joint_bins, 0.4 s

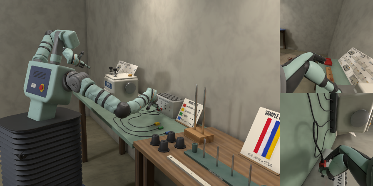R joints 26 63 0 94 91 -52 -61, 619 -427 36, 64 -28 -71, 41 91 1, 7, tips 13 25 104, 13 51 105, 6 37 53. L joints 152 61 -111 144 116 -129 -105, 485 172 278, 85 -14 -51, -16 -99 1, 81, tips 13 10 103, 18 -89 104, 3 -89 105. Torso joints 119. Base. Camera -901 -1588 613, 73 64 -24, 66 -75 0

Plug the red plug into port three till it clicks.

141 125 123 112 134 125 119 0 128 128 128 128 128 128 128 128 128 128 128 128 128 128 128 128 255 128 128 128 128 128 128 128 128 128 128 128 128 128
